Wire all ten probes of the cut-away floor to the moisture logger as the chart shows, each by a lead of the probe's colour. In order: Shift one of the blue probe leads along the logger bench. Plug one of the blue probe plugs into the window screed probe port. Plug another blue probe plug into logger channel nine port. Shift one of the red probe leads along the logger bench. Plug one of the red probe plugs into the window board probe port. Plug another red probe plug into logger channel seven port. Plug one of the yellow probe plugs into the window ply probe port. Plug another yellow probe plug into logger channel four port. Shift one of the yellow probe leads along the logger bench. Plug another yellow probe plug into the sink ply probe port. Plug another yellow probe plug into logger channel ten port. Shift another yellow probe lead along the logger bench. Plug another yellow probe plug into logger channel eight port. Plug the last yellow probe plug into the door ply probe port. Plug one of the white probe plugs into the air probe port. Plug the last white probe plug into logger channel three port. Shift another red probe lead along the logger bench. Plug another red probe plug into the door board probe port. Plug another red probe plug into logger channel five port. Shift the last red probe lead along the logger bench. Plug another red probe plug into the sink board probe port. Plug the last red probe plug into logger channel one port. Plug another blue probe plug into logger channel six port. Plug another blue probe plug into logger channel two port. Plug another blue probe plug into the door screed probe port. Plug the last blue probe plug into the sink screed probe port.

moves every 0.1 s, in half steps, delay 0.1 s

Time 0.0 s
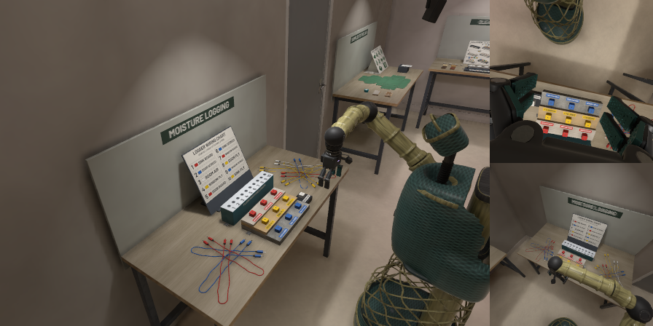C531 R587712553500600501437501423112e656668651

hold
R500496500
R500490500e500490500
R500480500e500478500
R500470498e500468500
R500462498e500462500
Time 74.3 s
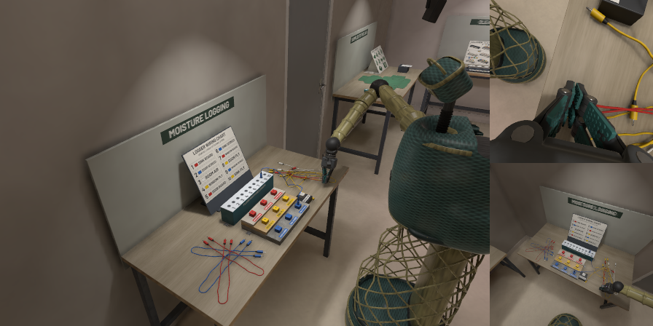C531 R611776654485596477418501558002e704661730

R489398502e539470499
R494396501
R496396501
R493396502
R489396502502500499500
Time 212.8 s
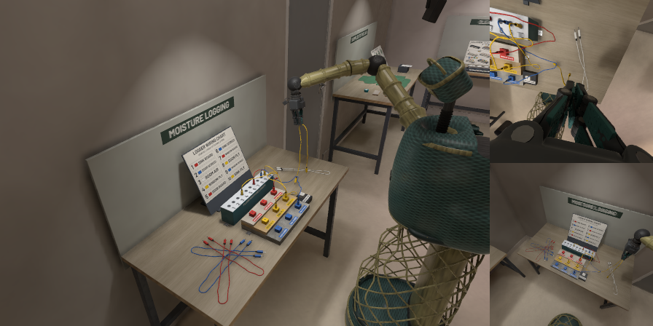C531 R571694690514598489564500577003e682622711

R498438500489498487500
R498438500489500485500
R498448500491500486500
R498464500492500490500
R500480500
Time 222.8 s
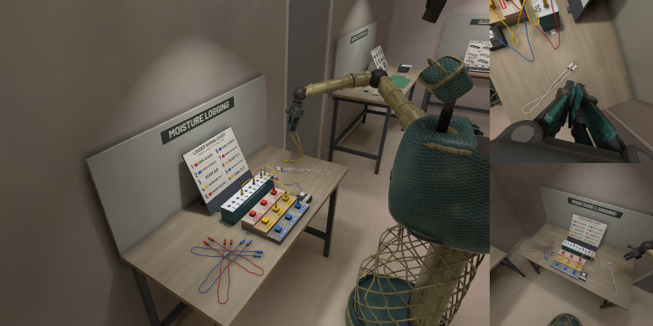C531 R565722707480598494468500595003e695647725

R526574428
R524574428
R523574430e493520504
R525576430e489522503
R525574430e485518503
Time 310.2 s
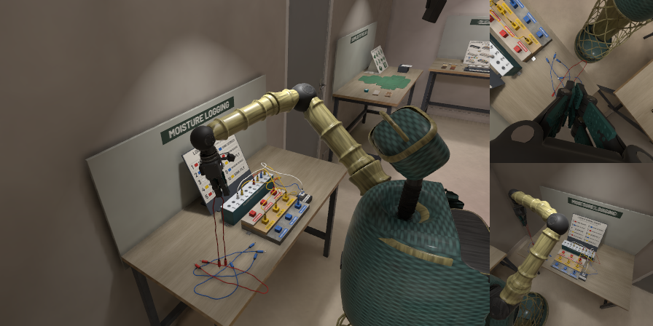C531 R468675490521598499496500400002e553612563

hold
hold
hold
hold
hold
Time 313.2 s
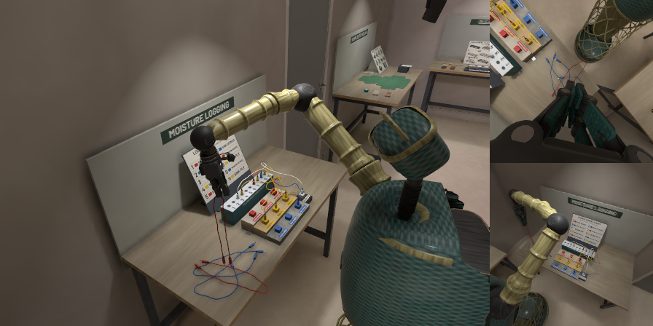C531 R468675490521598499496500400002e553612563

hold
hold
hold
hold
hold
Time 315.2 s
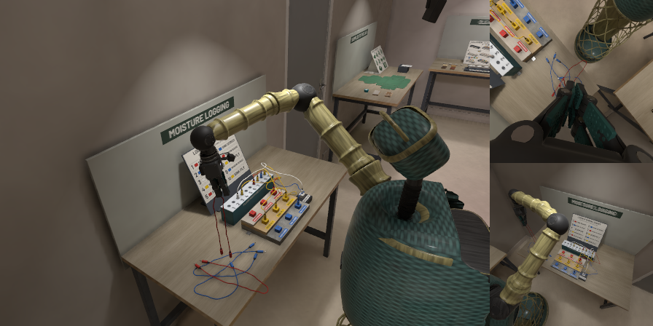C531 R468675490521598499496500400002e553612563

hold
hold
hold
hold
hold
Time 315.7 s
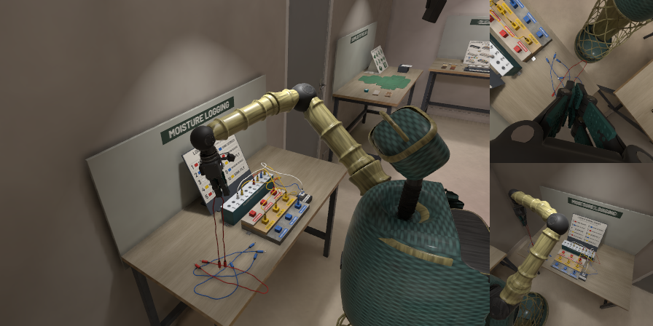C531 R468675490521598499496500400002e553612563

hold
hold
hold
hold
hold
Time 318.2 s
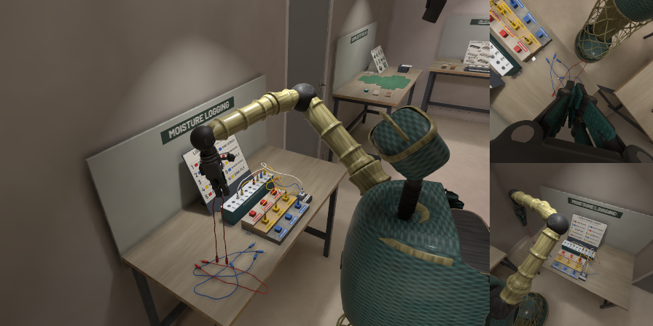C531 R468675490521598499496500400002e553612563

R498498500500502500500
R487500503500508502500
R476500506501514504500
R471500509501516506500
R469500509501516506500e494504499
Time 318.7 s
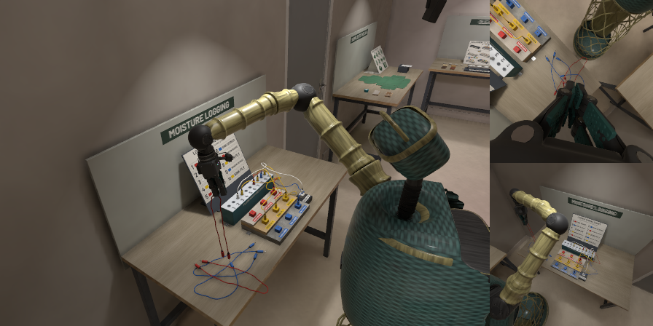C531 R464676492519598497487500401002e552611562

R469500507502516507500e492504498
R467502508502518507500
R456502512502524509500
R445502515503530511500
R440502518505532512500e487496485
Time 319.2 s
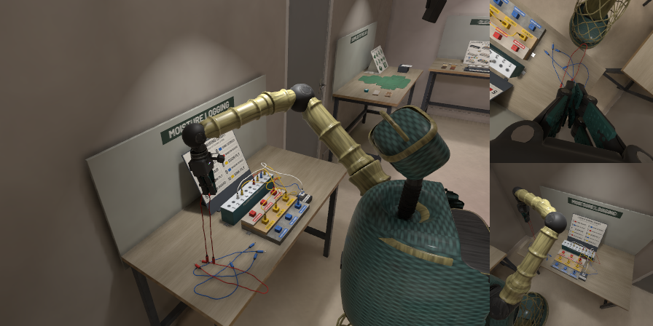C531 R452676496511599497466501406002e549611559

R438502518505534512500e484498482
R438502518505534512500e483496477
R438500518505534512500e481494475
R436502517507532512500e478494472
R436502517507532512500e475494467
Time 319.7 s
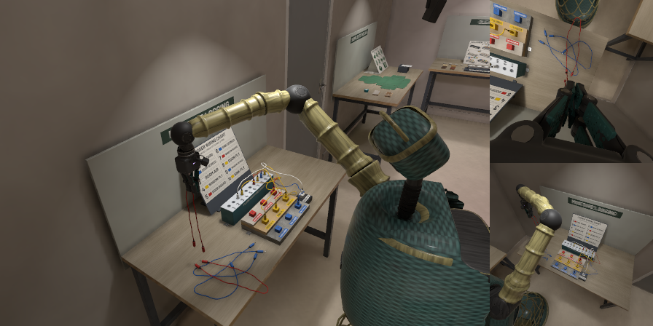C531 R435677501501600500438501421002e544610553

R436504517508534510500e472496462
R434502519510534511500e469498459
R434502519510534509500e463500456
R434504519510534509500e462502454
R434504519510534509500e459506449
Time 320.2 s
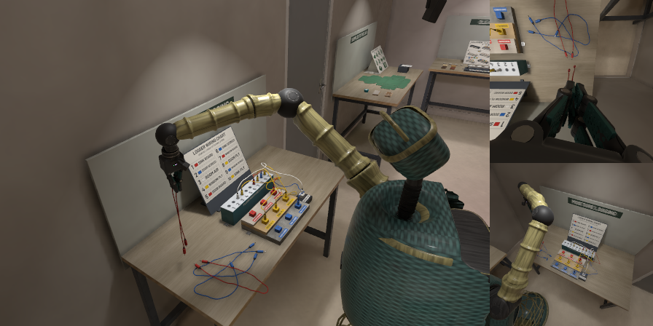C531 R417677507495599509417501445002e534610542

R434502519513532507500e456512444
R432502518513532507500e452518443
R431504520513534507500
R431504522513534505500
R433504521512532503500
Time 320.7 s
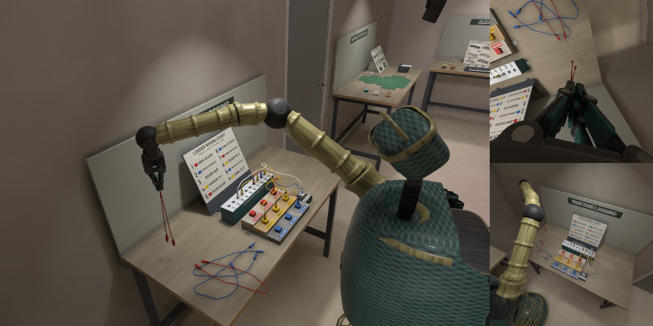C531 R399678513495598522404501474002e520617525

R445502515509526504500
R460502511509520504500
R468502513510518502500
R466500512508516502500
R463504509506516501500
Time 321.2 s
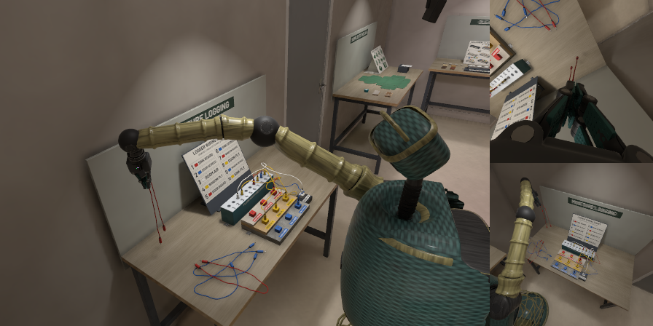C531 R387678518498596529400500494002e508628511

R469508509508516502500
R492530506e486524497
R518554502502502500500e515490541
R543572502496500501500e532464570
R555580503490500500500e540464580
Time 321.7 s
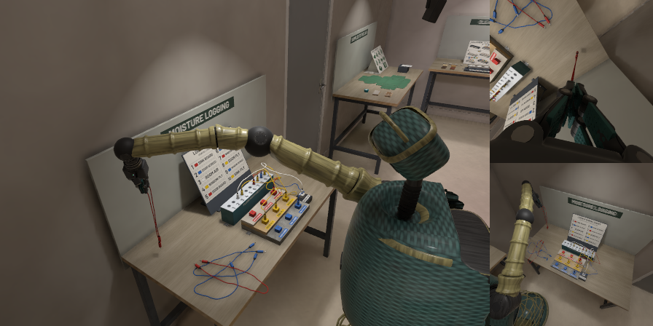C531 R387690519500595532400499501002e507630514

R564582501484500498500e543474587
R568578500480500499500e546482591
R572576501480500499500e546488589
R575572504480500499500e546494583
R575572504482500498500e545500579
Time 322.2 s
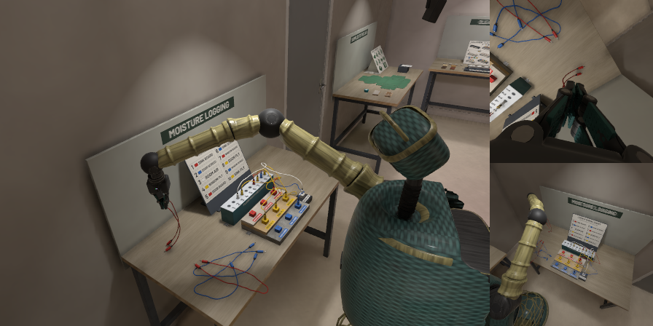C531 R406712519499598517400499501002e520625537

R575572504484500498500e542506574
R574572501484500498500e541508570
R574572501486500499500e538514565
R573572503488500499500
R573574503488500499500
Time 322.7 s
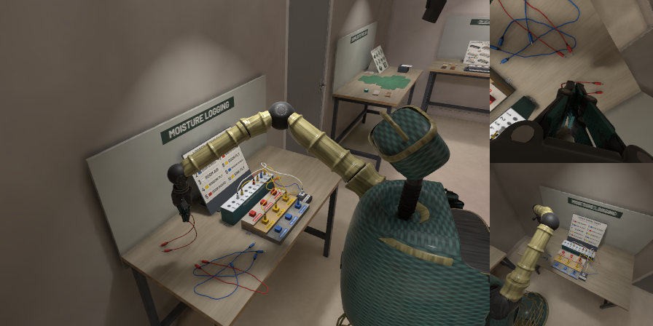C531 R427732520499600505400499501002e531627554

R574572501488500499500e534520554
R574572501488500499500e534524554
R573572503488500499500e531526551
R573574503488500499500e531528549
R574574501490500500500e530532546
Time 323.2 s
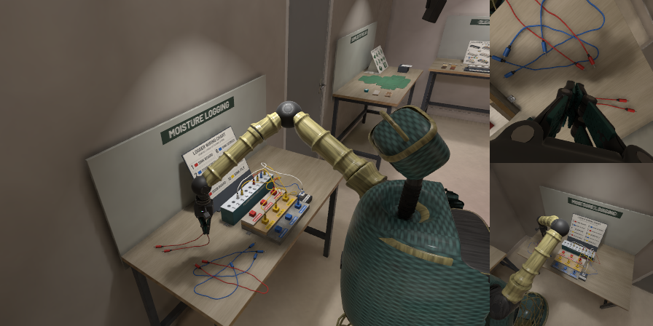C531 R447752520500600494400500501002e541633568

R571572503490500500500
R571574503488500499500
R571576503486500499500e532544547
R567572504486500499500e534548547
R563568505488500499500e529544540
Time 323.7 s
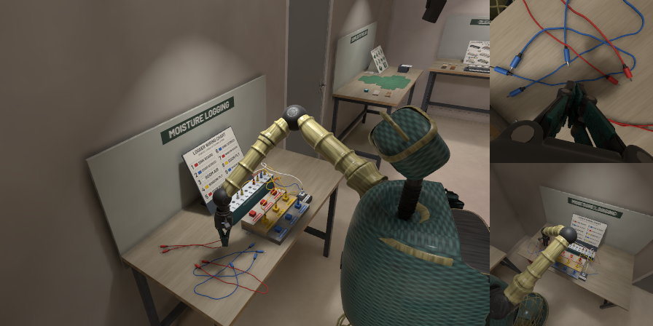C531 R467773521500598482400500501002e549643580

R549556502e517532525
R535542498498500500500e507518512
R521524499e503508505
Re501502502
hold
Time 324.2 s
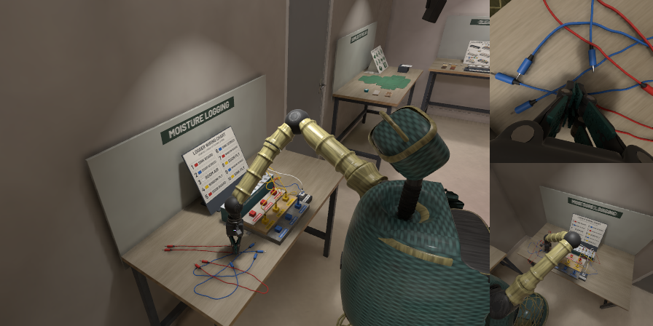C531 R475783521500598479400500501002e552648584

hold
hold
R499498498
R499498498
R499498498
hold
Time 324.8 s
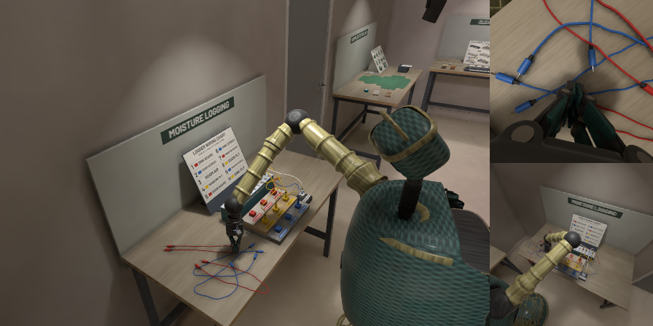C531 R475782521500598479400500501002e552648584

hold
hold
R498500500500500500516
hold
R500500498
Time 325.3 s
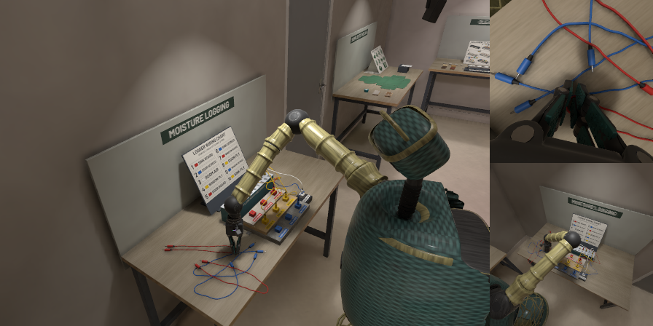C531 R475782521500598479400500501018e552648583

hold
R500486498
R498466500
R487446501496506501500
R470432505485520501500e538494522
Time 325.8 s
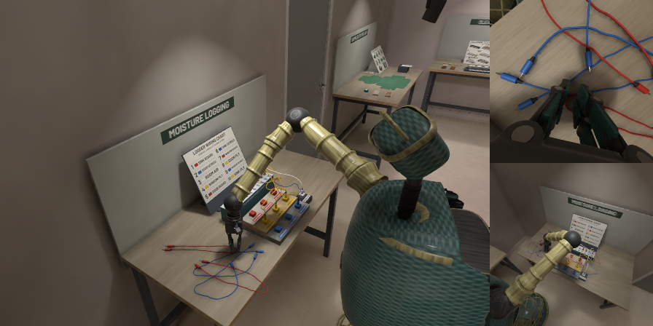C531 R473776521499598478400500503018e554645584

R448440512479534501500e535516527
R428466516474542504500e522534526
R418486517471544507534e509546521
R413494518471546509500e506546518
R417494521472546512500e508546518
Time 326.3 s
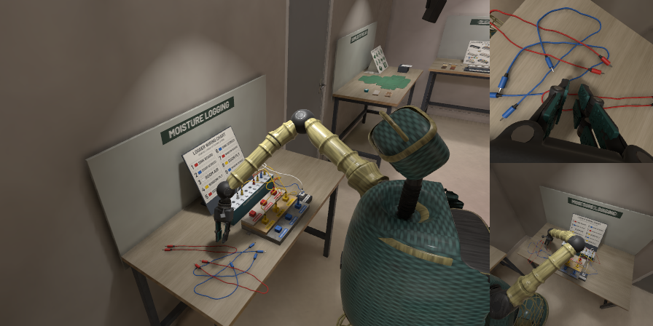C531 R454767525483590459408500540037e559653589

R419496519473546516500e508542516
R420498518475548519500e503536511
R420498518477548519500e499528506
R420500516478546521500e486520497
R421500512482546524500e476508488
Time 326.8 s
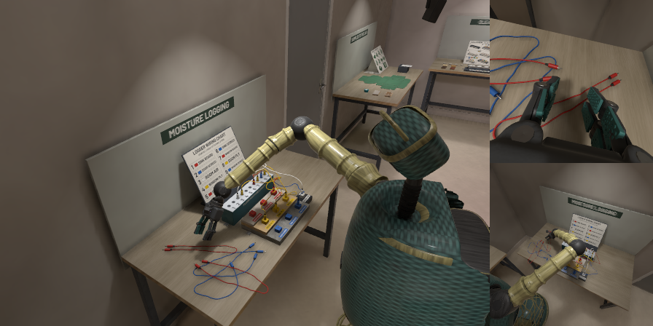C531 R432766530450574455434501575052e558661591

R423504512484548525500
R425508511485548527500
R427512511487546528500e429472444
R428516509489546528500e421482436
R434524511493546527500e416496430
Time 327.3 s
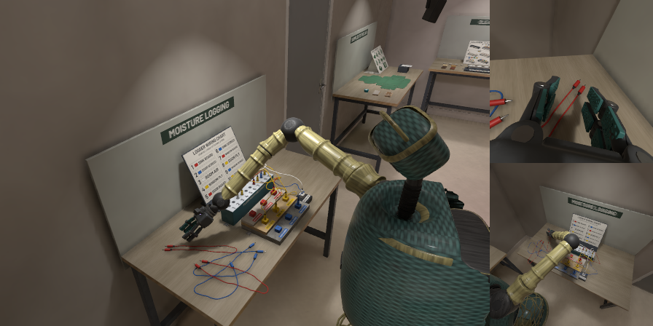C531 R411768534419553475471501596052e543658580

R440528508496544526500
R453530505499536522500
R469526501500528516500
R484520498502518511500
hold
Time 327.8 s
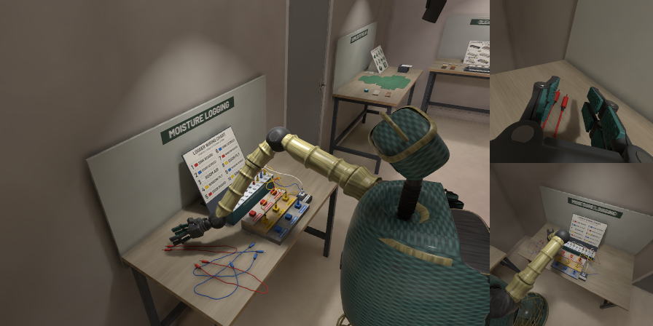C531 R400775536407538499500500600052e528663568

hold
R500500498
hold
hold
R500500500
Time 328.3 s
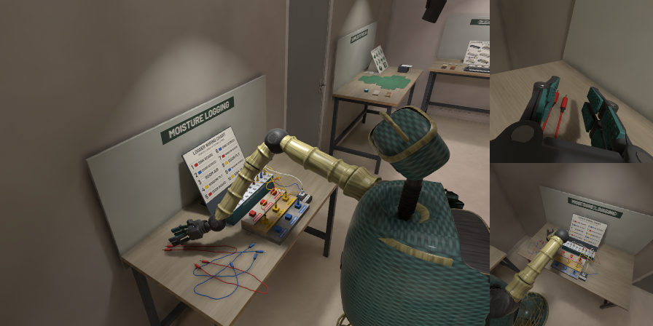C531 R400775535407537500500500600052e527664568

R502500500
R503500503
hold
R500500500
hold
R497502497500500500472
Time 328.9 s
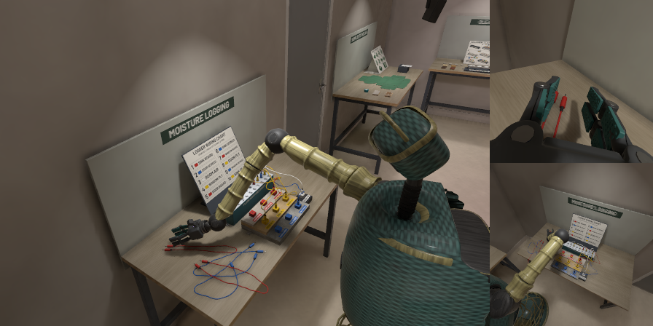C531 R400775536407537500500500600052e528664568

R485514494500504500500
R474526490498506500500
R474534488
R481534493500504500500e480526481
R490524498e483518484
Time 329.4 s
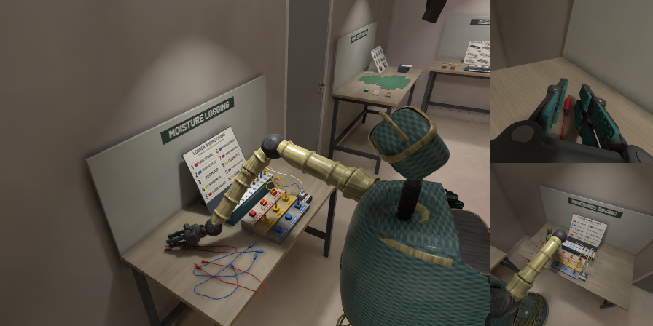C531 R395782534407537503504501600024e522670564

R499520496e490516491
R499522498e495510495
R500522500500500498477e497504495
Re494504492
R498520500
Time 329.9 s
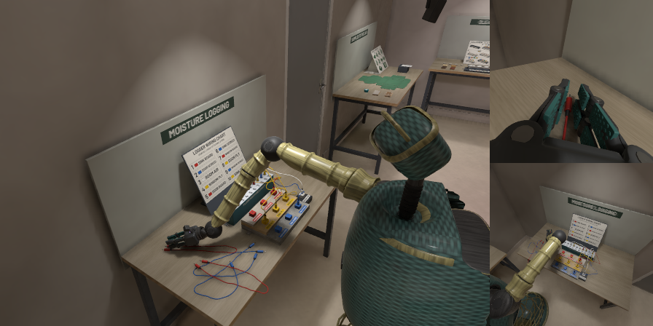C531 R395783534407536503504502600012e522671563

hold
hold
hold
hold
hold
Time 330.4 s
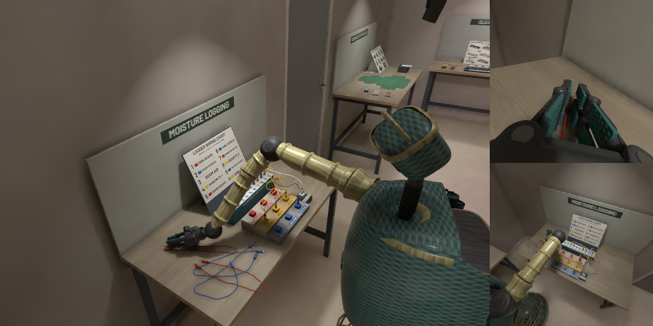C531 R395783534407536504504500600012e521671563

R498508501
R498500508
R498500524
R500500541
R502506533
R503512515
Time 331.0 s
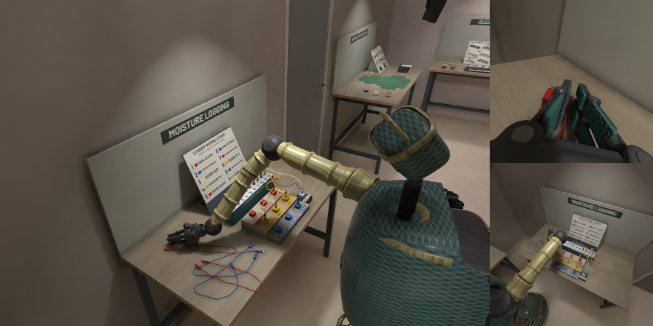C531 R395782540407537503504501600012e524672566

R501514504
R501514504502500499512
hold
R500506502500500498500
hold
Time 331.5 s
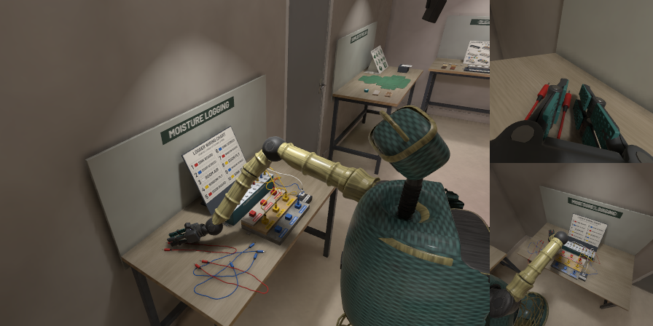C531 R395784541407537503504501600023e524673566

R499504496
hold
R499504498
hold
hold
R497504495500502500500
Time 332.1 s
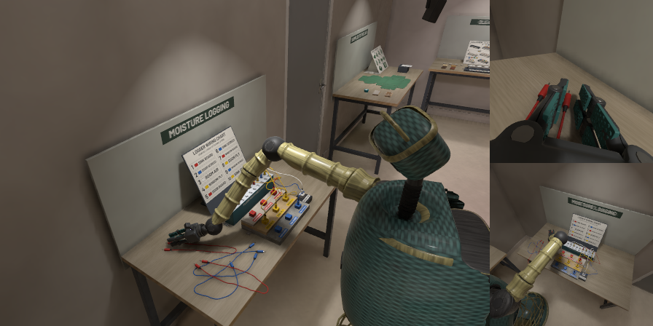C531 R395784541407537504504500600023e524673566

R496504493500506498500
R496504493500506498500
R496504493
hold
R499504496498500500490
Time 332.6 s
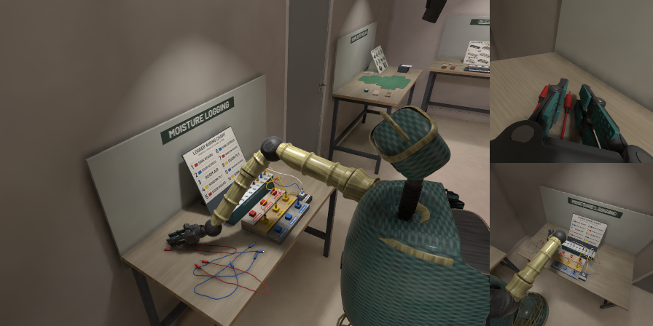C531 R394784540408538507507500600023e522671564

R499504496498500500490
R499504496500500500490
R499504494500500500486
hold
hold
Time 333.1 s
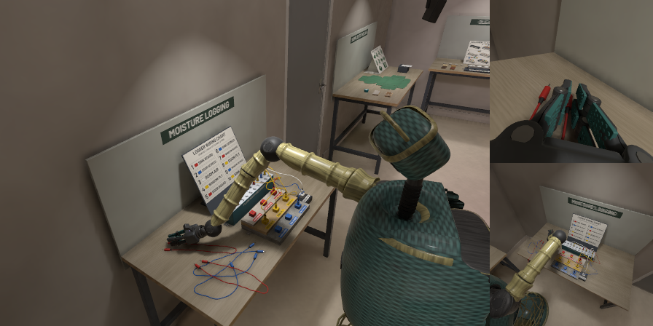C531 R394784540407537507508500600012e522672564

hold
hold
hold
R501480496
R503454497
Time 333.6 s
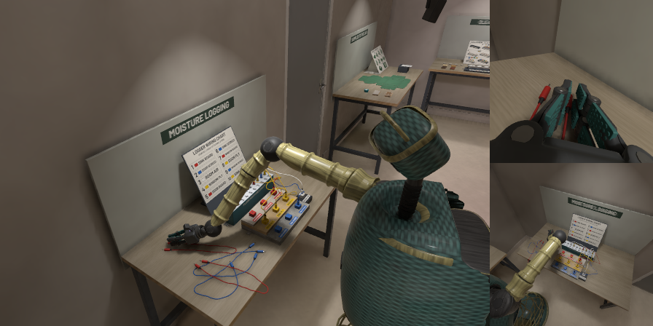C531 R395783540408537507508500600012e522671564

R506420499498508500500e507422489
R514402501499518498500
R516394502501524496500
R520394503499526494500e504382451
R523396506498528489500
